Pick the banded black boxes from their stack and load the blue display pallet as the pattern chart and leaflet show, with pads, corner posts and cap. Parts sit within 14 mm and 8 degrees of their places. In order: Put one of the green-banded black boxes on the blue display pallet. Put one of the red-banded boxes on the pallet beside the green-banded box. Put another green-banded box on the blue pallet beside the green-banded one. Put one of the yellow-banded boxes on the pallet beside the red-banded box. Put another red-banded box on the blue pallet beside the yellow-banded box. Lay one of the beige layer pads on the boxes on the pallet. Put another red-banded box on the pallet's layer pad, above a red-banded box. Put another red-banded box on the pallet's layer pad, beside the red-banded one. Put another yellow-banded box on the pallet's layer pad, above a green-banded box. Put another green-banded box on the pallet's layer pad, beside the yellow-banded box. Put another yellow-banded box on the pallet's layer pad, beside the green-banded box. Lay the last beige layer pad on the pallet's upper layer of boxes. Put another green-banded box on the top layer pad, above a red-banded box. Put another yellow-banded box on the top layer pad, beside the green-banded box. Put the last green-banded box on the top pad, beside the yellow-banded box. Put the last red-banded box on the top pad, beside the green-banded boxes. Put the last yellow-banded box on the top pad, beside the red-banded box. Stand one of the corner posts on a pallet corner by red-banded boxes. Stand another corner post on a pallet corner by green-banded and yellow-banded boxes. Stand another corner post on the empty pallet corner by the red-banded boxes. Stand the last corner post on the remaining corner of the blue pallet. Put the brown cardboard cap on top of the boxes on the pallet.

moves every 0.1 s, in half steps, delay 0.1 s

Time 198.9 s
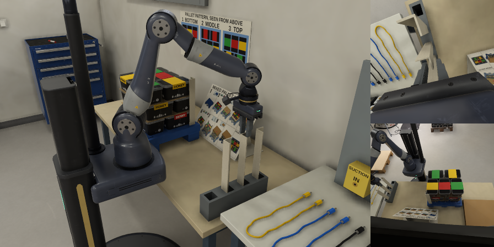C528 R554646499500600500448500585024e480546501

hold
hold
hold
hold
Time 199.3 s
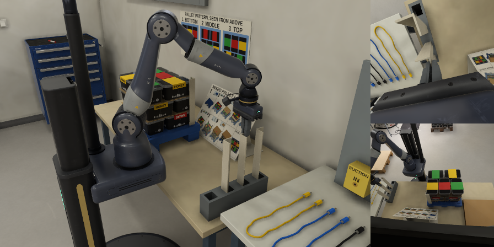C528 R554647499500600500449500586004e481546501

R498496501
R498480501
R499458498
R499434498
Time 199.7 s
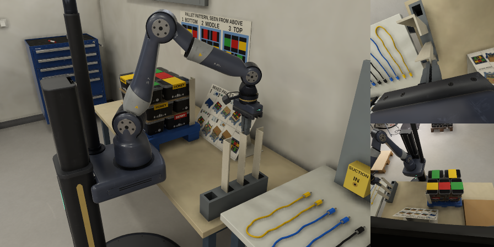C528 R554644499500600500449500586003e480546501

R500414500
R498406501
R494412502500498500500
R478428515500490500500
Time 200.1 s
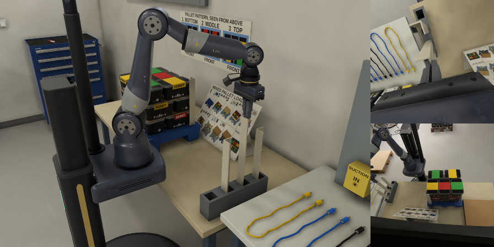C528 R554626499500600500449500586003e474543501

R454450535500480500500
R429474554500470500500
R410490566500464500500
R401498573501460502500
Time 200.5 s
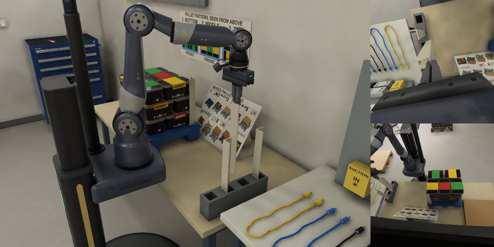C528 R543617507500600500435500576003e462540503

R400500575501458502500
R401500573501458502500
R399500573501458502500
R400500575501458502500
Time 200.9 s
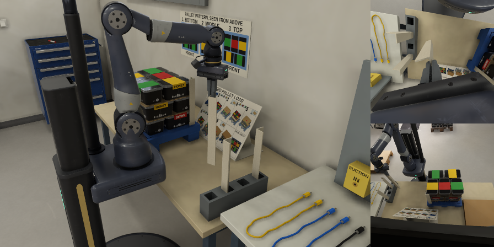C528 R521617523500600499415500552003e444539502

R402500575501458502500
R401498573503458501500
R403500572503458501500
R403500572501458502500
